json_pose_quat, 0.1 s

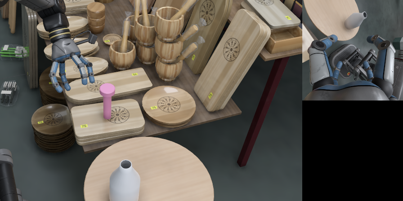R 385 172 322, 10 -70 -71, -94 -30 17, 91, tips 0 -53 123, 51 0 123, 0 51 123, -51 0 123. Camera 212 -669 1081, 32 65 -69, 92 -37 8
{"arm": {"position": [0.385, 0.172, 0.322], "rotation": [0.284, 0.764, -0.519, 0.257], "gripper": 0.091, "thumb": [0.000, -0.053, 0.123], "index": [0.051, 0.000, 0.123], "middle": [0.000, 0.051, 0.123], "ring": [-0.051, 0.000, 0.123]}}

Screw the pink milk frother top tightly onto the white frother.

{"arm": {"position": [0.407, 0.203, 0.293], "rotation": [0.173, 0.740, -0.630, 0.159], "gripper": 0.075, "thumb": [0.000, -0.051, 0.123], "index": [0.052, 0.000, 0.123], "middle": [0.000, 0.050, 0.123], "ring": [-0.051, 0.000, 0.122]}}
